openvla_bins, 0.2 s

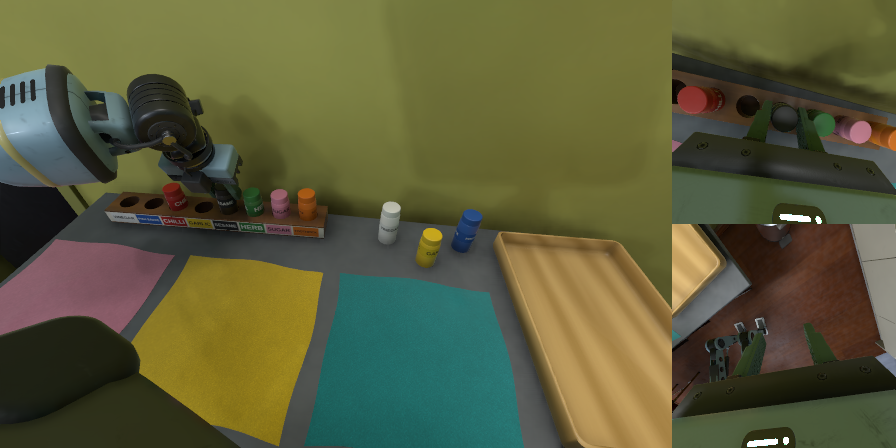R 490 258 113, 0 73 68, 88 33 -35, 54. L -211 -61 578, 5 38 92, 99 7 -8, 33. Base. Head 29 43. Camera 424, 0 -73 -68

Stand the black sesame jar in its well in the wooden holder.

128 128 128 128 128 128 125 128 131 131 128 128 128 64 128 128 128 128 128
